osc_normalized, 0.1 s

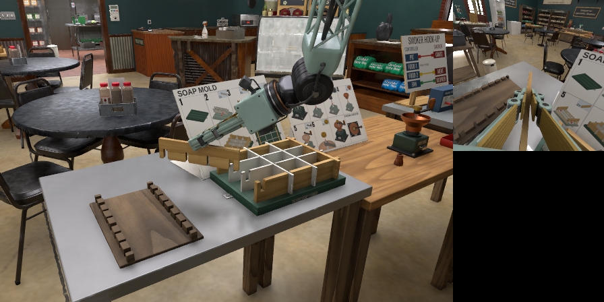R 904 -87 172, 64 53 -55, 64 -77 0, 11. Base. Camera 117 307 510, 79 -48 -38, -52 -85 1

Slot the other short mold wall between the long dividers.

[-0.031, -0.073, 0.001, 0.001, 0.002, -0.113, 1.00, 0.000, 0.000, 0.000]
